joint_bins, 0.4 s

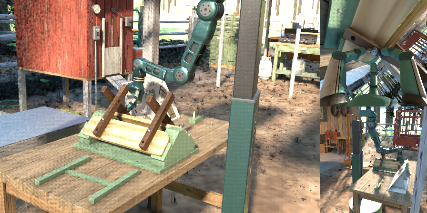R joints 11 15 89 5 -102 -87, 486 39 153, 17 69 -70, 14 69 71, 45, tips 0 -32 153, 25 15 152, -27 16 153. Torso joints 799. Base. Camera -316 1778 641, 32 -91 -25, -94 -34 4

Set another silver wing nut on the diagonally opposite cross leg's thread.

134 133 144 124 111 110 80 128 128 128 129 128 128 128 128 128 128 128 128 128
